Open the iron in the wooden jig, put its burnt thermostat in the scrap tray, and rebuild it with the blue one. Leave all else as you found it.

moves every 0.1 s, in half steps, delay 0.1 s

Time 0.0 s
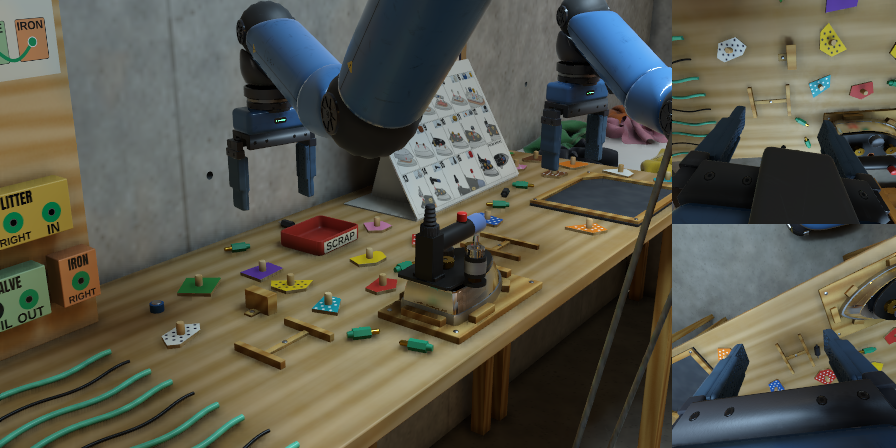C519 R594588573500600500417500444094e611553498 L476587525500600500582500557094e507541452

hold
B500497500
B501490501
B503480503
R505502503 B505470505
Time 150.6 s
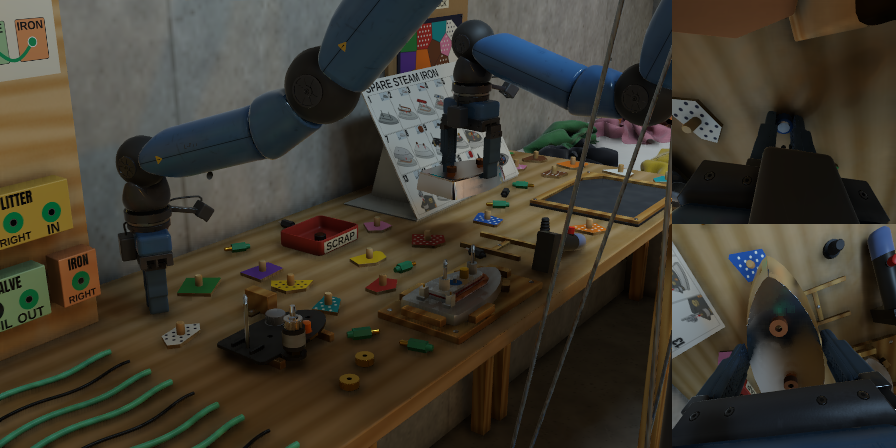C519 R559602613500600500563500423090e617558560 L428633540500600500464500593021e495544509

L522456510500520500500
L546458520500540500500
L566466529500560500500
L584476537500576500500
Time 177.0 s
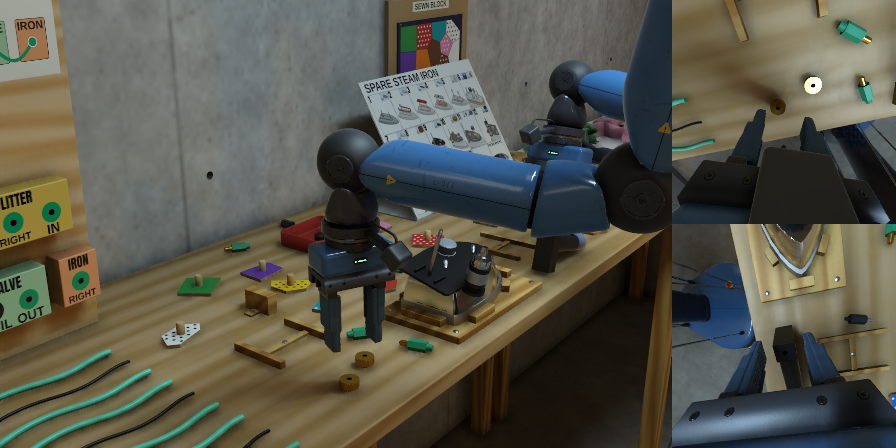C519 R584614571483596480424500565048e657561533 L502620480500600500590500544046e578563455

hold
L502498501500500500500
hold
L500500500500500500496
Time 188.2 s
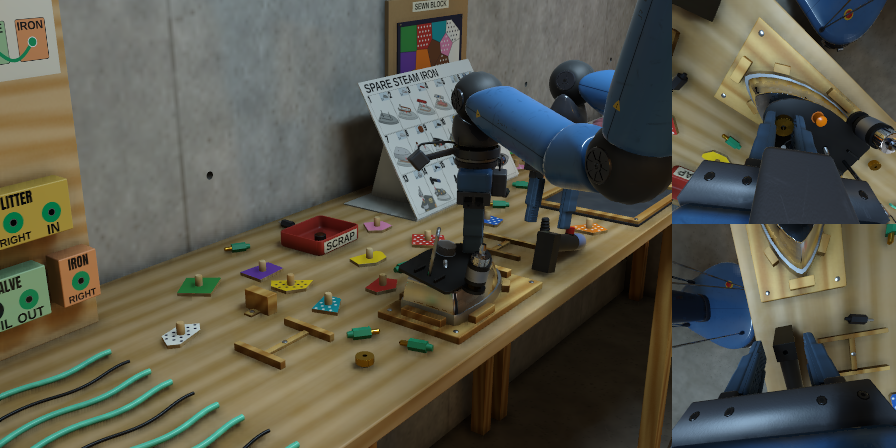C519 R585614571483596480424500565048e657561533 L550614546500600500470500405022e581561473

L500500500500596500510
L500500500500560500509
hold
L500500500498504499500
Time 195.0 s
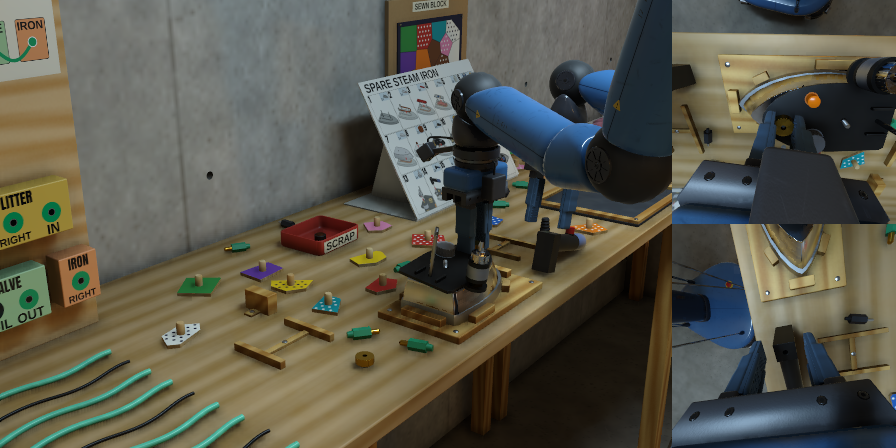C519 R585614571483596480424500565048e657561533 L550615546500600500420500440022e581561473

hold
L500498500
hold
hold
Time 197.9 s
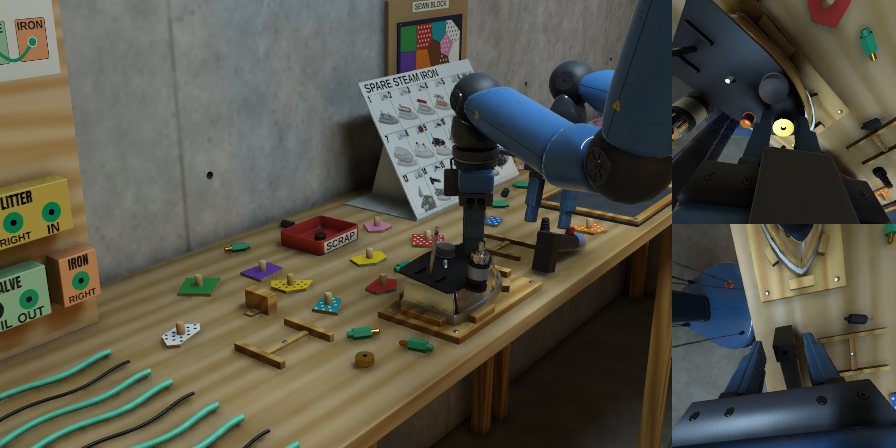C519 R585614571483596480424500565048e657561533 L550615546500600500500500600031e580561473

L500500500500390500500
L500500500500390500500
L501500498500390500500
L501500498500390500486
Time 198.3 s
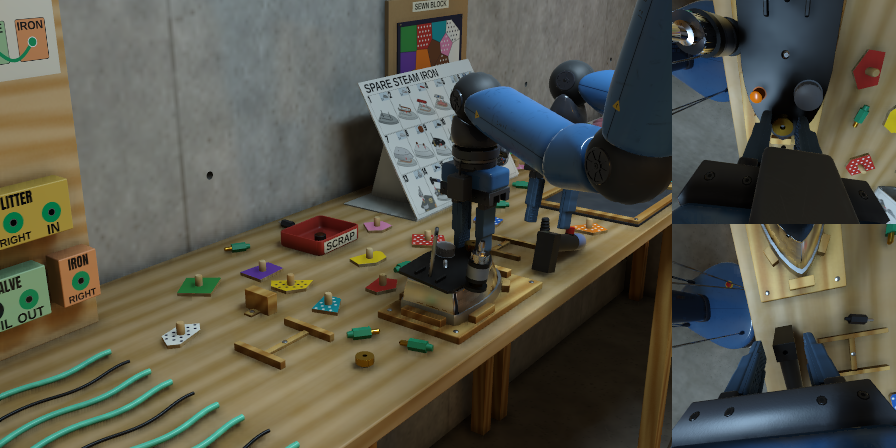C519 R585614571483596480424500565048e657561533 L550615546500600501425500567031e581561473

L500500500500390500500
L500500500498406499500
L500500500500482500500
L498500499499566502500
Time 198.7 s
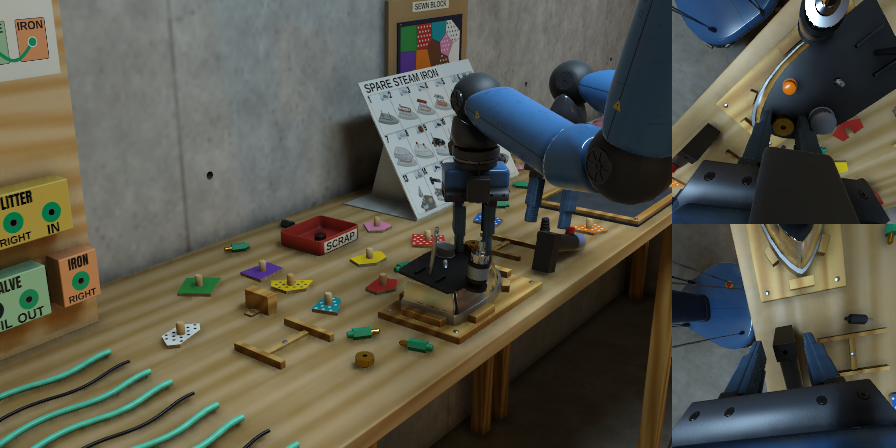C519 R585614571483596480424500565048e657561533 L550615546500600501400500494031e580561473

L498500499499602502500
L498500499500610500500
L498500499500610500493
L498500499500610500504
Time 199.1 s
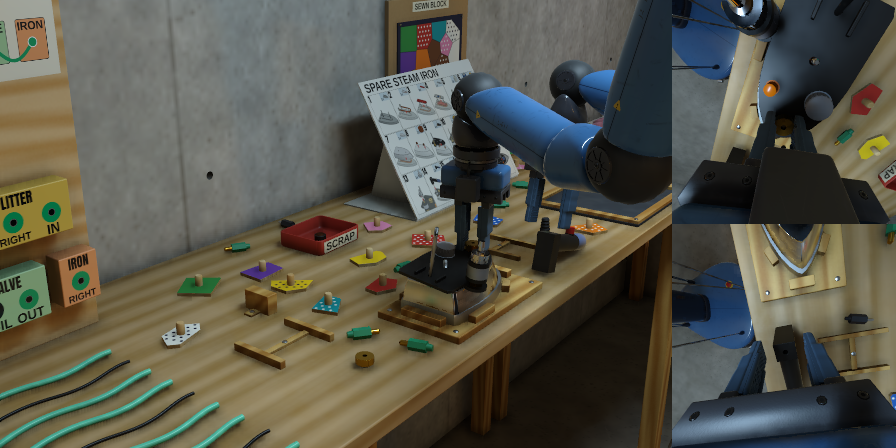C519 R585614571483596480424500565048e657561533 L550615546500600500416500554022e581561473

L498500499500610500500
L498500499500610500500
L498500499500610500500
L498500499500612500500
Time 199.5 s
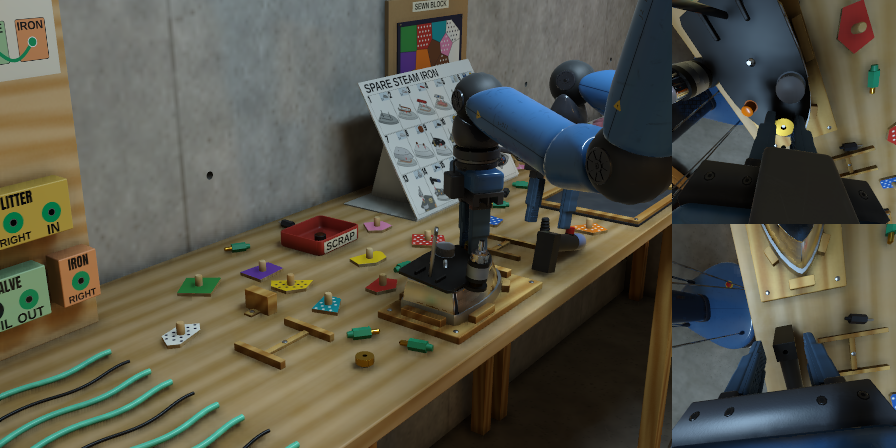C519 R585614571483596480424500565048e657561533 L550615546500600500484500599022e581561473

L498500499500610500500
L498500499500610500500
L498500499500610500500
L498500499500610500500
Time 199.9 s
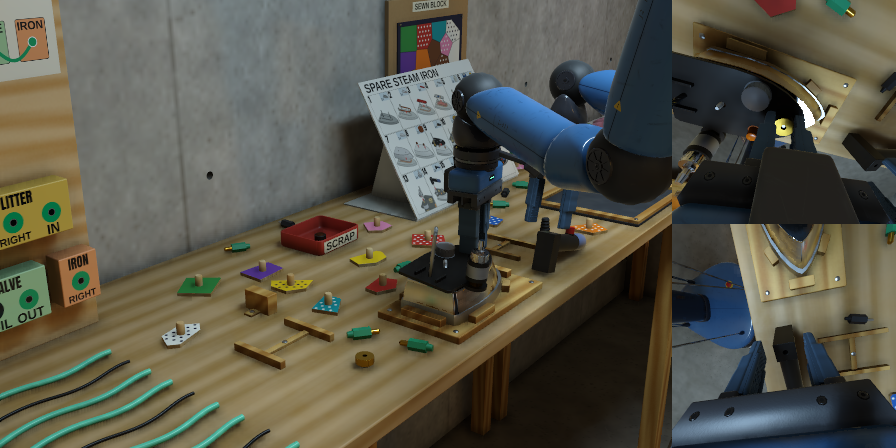C519 R585614571483596480424500565048e657561533 L550615546500600500563500578022e581561472

L500500500500610500500
L500500500500610500500
L500500500500612500500
L500500500500612500500
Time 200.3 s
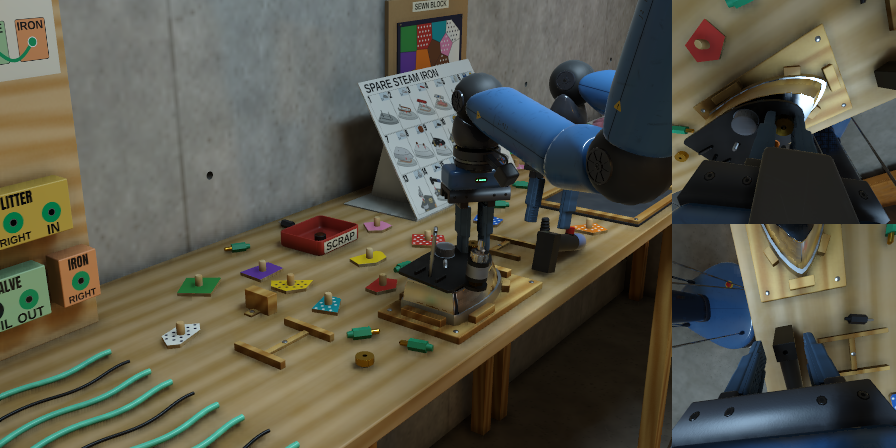C519 R585614571483596480424500565048e657561533 L550615546500600501600500506022e581561472

L500500500500610500500
L500500500500610500500
L500500500500610500500
L500500500500610500500
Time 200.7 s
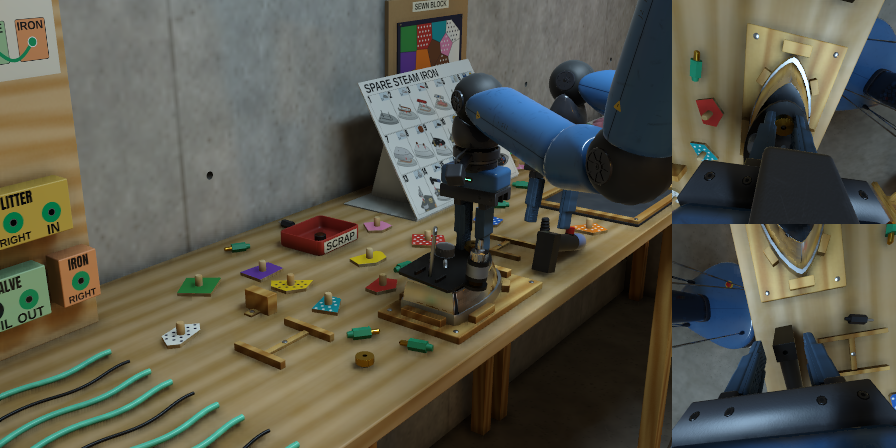C519 R585614571483596480424500565048e657561533 L550615546500600501571501429022e581561472

L500500500500610500500
L500500500500610500500
L500500500500610500500
L500500500500610500500
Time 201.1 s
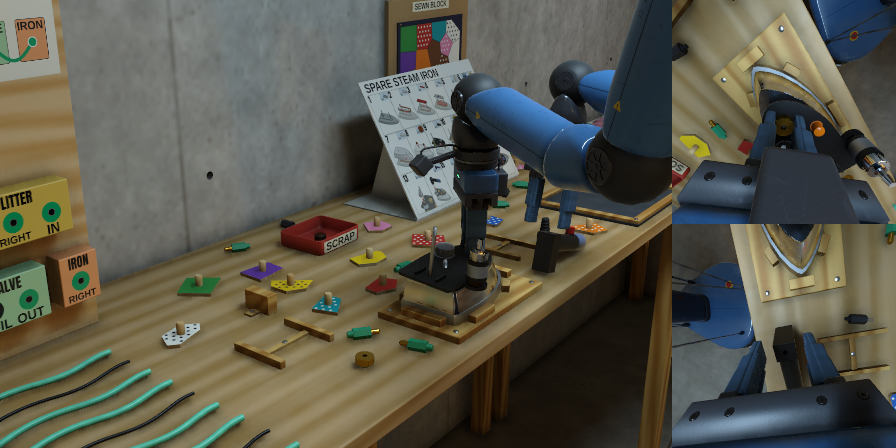C519 R585614571483596480424500565048e657561533 L550615546500600501495501400022e581561472

L500500500500610500500
L500498500500602500510
L500498500500564500509
L500498500500524500500
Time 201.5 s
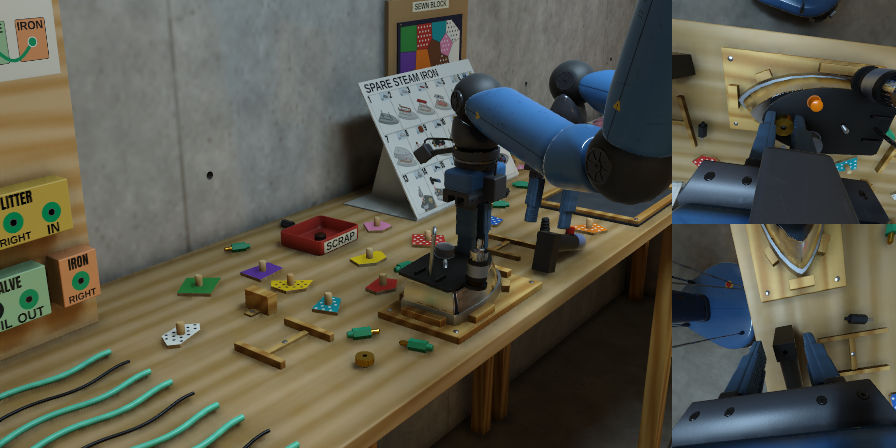C519 R585614571483596480424500565048e657561533 L550615546500600500424500435022e581561473

hold
hold
hold
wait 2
L500500500500456500500
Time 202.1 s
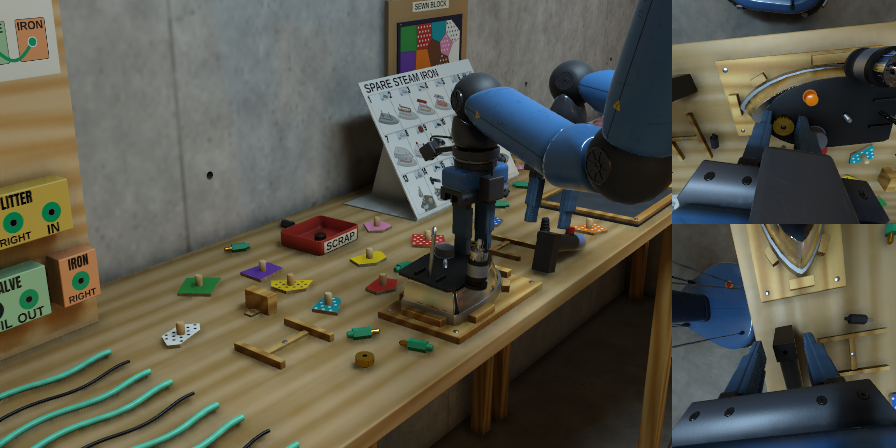C519 R585614571483596480424500565048e657561533 L550615546500600500417500443031e581561473

L500500500500412500500
L501500498500398500500
L501500498500398500500
L500500500500398500500
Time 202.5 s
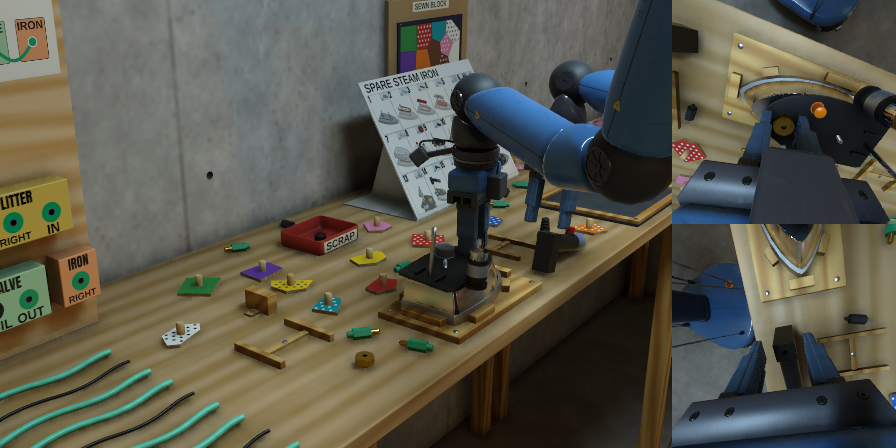C519 R585614571483596480424500565048e657561533 L550615546500600501456500410031e581561473

L500500500498396499500
L500498500498396499500
L500498500499398502500
L500500500499398502500
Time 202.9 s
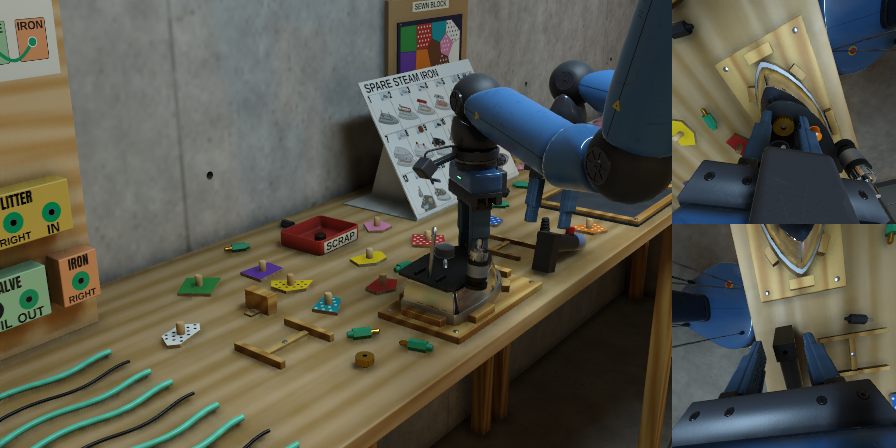C519 R585614571483596480424500565048e657561533 L550615546501600500533500406031e580561473

L500500500500398500500
L500500500500398500500
L500500500500396500500
L500498500500398500500
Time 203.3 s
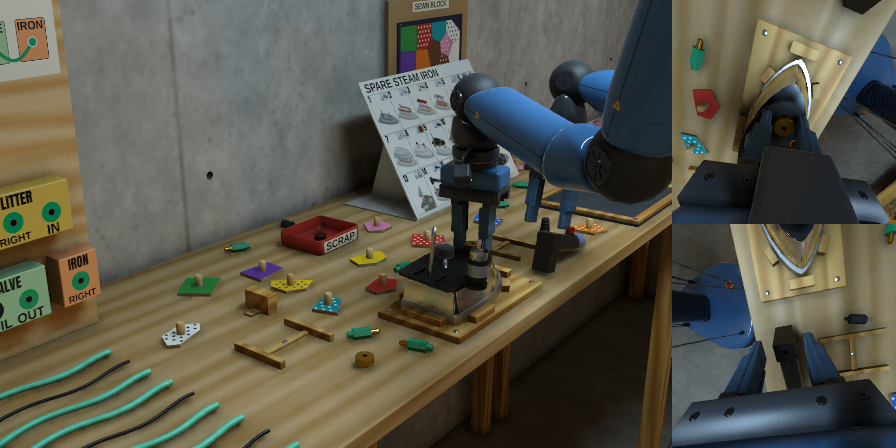C519 R585614571483596480424500565048e657561533 L550615546500600500590500456031e581561473

L500498500500398500500
L501500498500398500500
L501500498500396500500
L500500500500396500500
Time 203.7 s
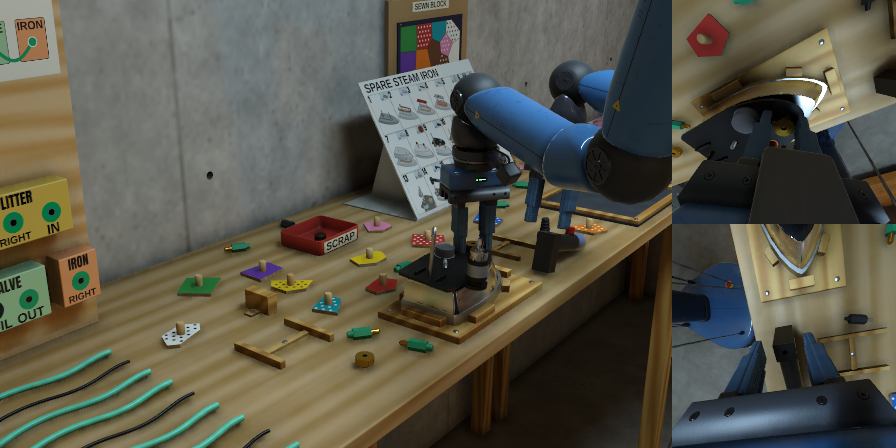C519 R585614571483596480424500565048e657561533 L550615546500600500595500532031e581561473

L500500500500398500500
L500500500500398500500
L500500500500398500500
L500500500498398499500
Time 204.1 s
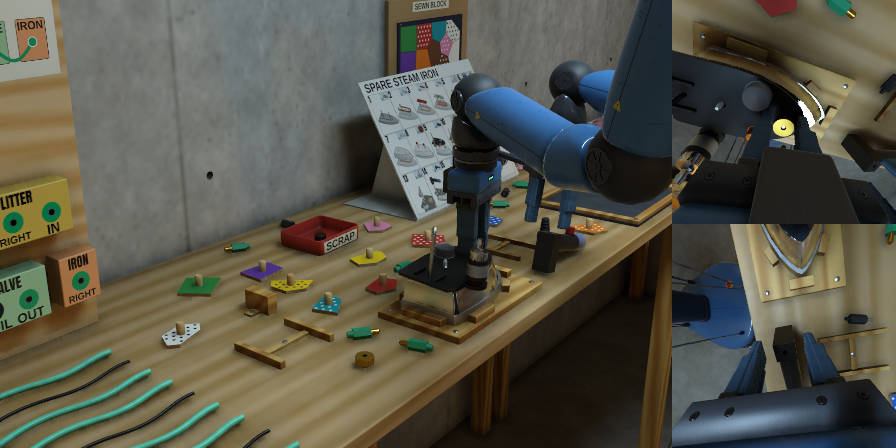C519 R585614571483596480424500565048e657561533 L550615546500600501545500589031e581561473

L500498500498396499500
L500498500500396500500
L500500500500398500500
L501500498500398500500
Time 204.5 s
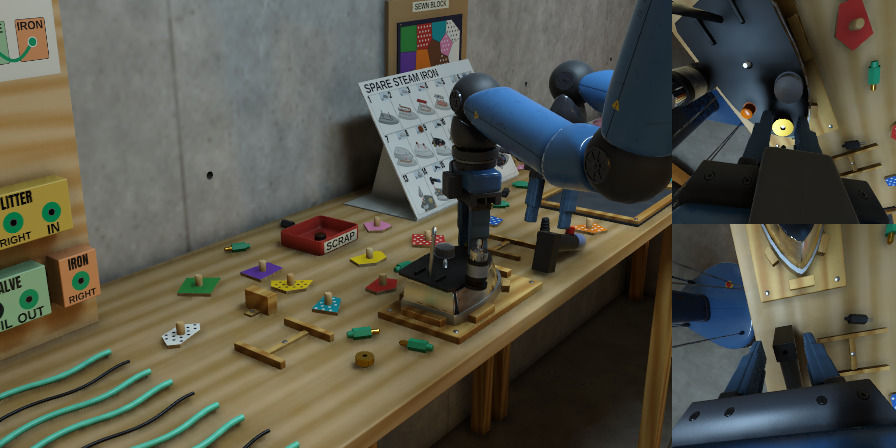C519 R585614571483596480424500565048e657561533 L550615546500600500468500595031e580561473

L501498498499398502500
L500498500499396502500
L500500500500396500486
L500500500500398500500
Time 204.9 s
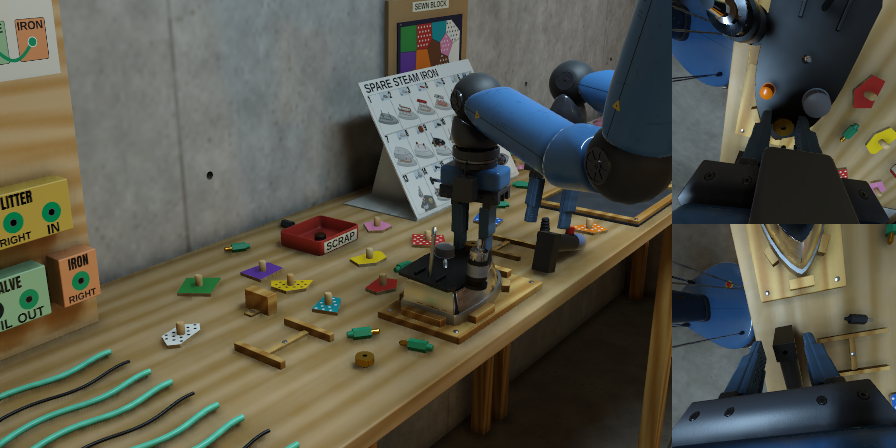C519 R585614571483596480424500565048e657561533 L550615546500600500411500545031e581561473

L500500500500412500500
L500500500500488500500
L501500498500568500500
L498500499500604500500
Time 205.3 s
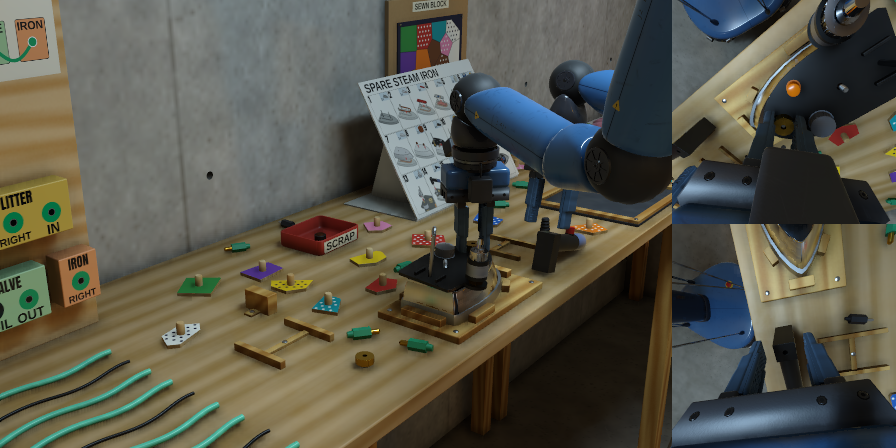C519 R585614571483596480424500565048e657561533 L550615546500600500400500498024e580561473

L498500499500610500500
L498500499500610500492
L498500499500610500500
L498500499500610500500
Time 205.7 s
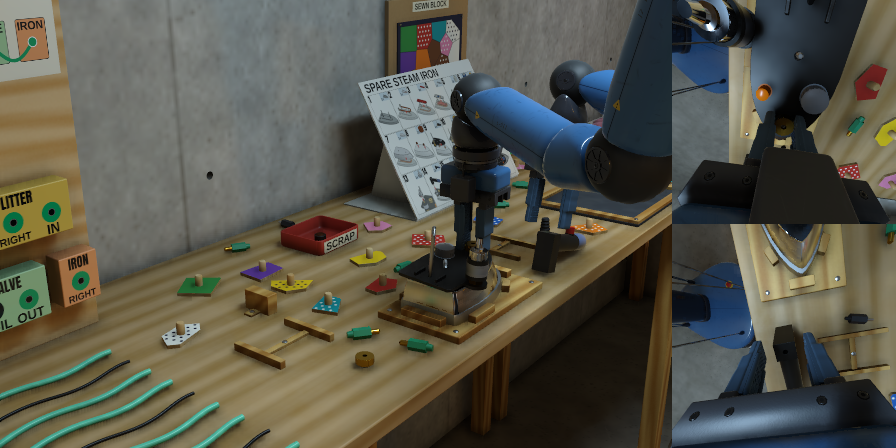C519 R585614571483596480424500565048e657561533 L550615546500600500429500571023e580561473

L498500499501610498500
L498500499501610498500
L498500499502610501500
L497500501502610501500
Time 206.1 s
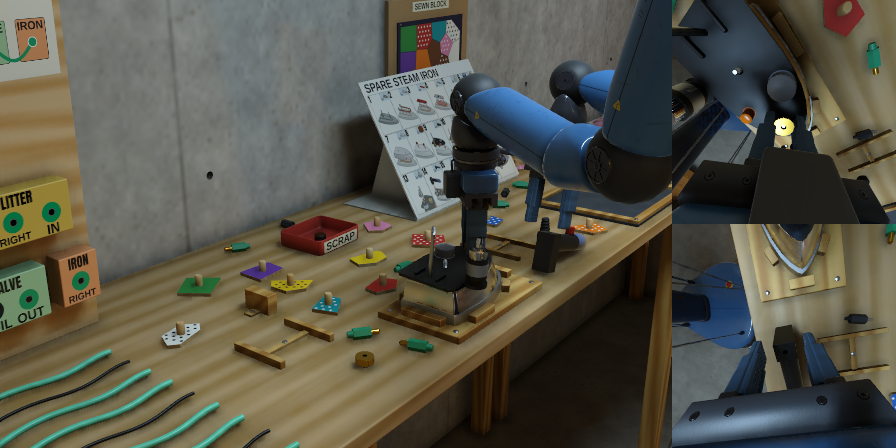C519 R585614571483596480424500565048e657561533 L550615546501600500505500600023e580561473

L497500501500610500500
L498500499500610500500
L500500500500610500504
L500500500500610500500
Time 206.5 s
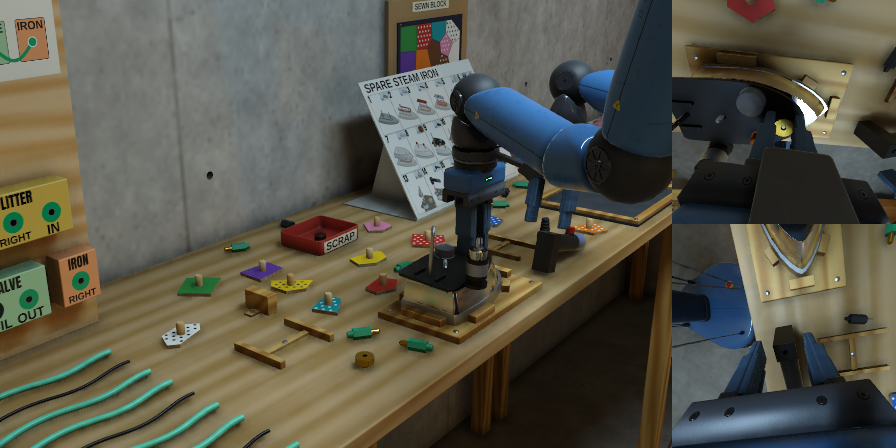C519 R585614571483596480424500565048e657561533 L550615546500600500578500563022e580561473

L500500500500610500500
L498500499500610500500
L498500499501612498500
L498500499501612498500
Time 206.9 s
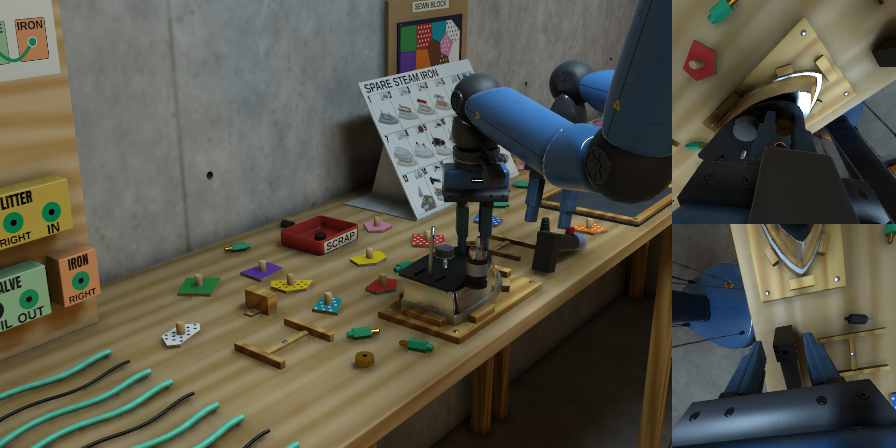C519 R585614571483596480424500565048e657561533 L550615546500600500599500485022e580561473

L498500499500610500500
L498500499500610500500
L498500499500610500500
L498500499500610500500
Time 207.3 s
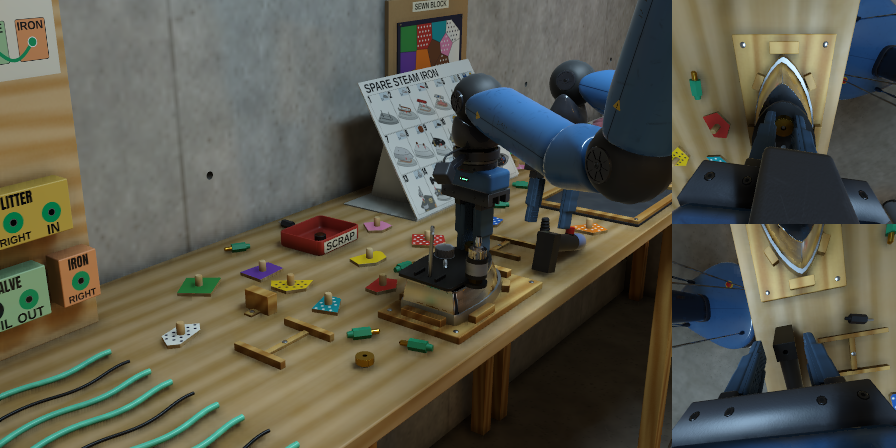C519 R585614571483596480424500565048e657561533 L550615546500600500554500416022e581561473

L498500499501610498500
L498500499501610498500
L497500501500610500500
L497500501500610500500
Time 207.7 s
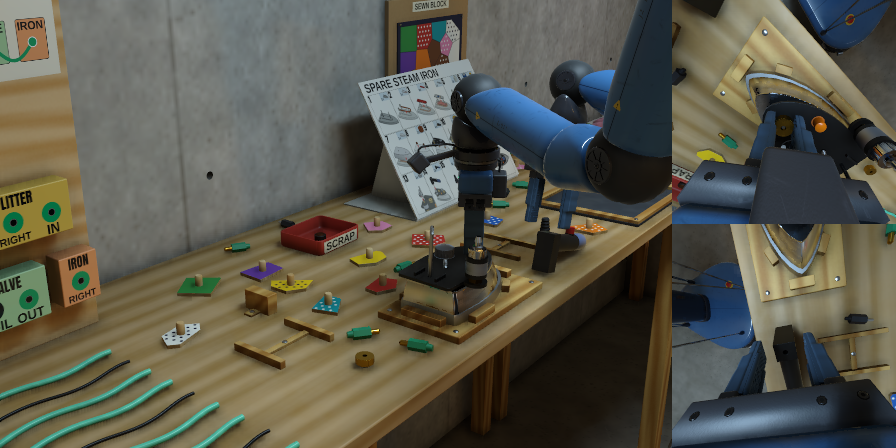C519 R585614571483596480424500565048e657561533 L550615546500600500474500403022e581561473

L497500501500602500510
L497500501500564500509
hold
L500500500500504500500
